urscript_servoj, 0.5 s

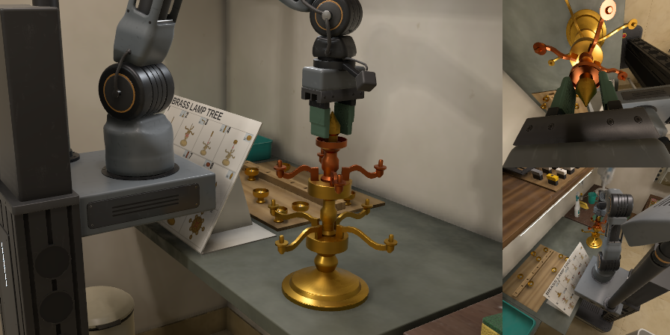R joints 61 13 108 0 59 -151, 262 -358 306, 0 0 -100, -100 0 0, 39. Torso joints 575. Base. Camera -419 -1150 533, 53 80 -28, 84 -55 1
servoj([1.0566, 0.2222, 1.8915, 0.0019, 1.0297, -2.6276])
rq_move(149)
set_torso([0.575])
set_base([0.000, 0.000, 0.0000])

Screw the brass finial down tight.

servoj([1.0564, 0.2228, 1.8911, 0.0010, 1.0300, -2.8460])
rq_move(254)
set_base([0.000, 0.000, -0.0003])
